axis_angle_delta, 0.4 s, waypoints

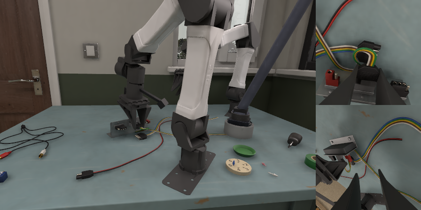R 267 17 137, 18 57 -80, -36 -72 -59, 31. L 284 244 44, 16 -6 -99, 31 95 0, 31. Camera -74 677 262, 53 -81 -25, -84 -55 2

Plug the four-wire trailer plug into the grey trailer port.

right position: 0.1 0.1 0.0; rotation: 0.94 -0.05 0.34 0.9
left position: -0.9 0.2 -0.1; rotation: 0.25 0.97 0.00 2.1; gripper: 4.6
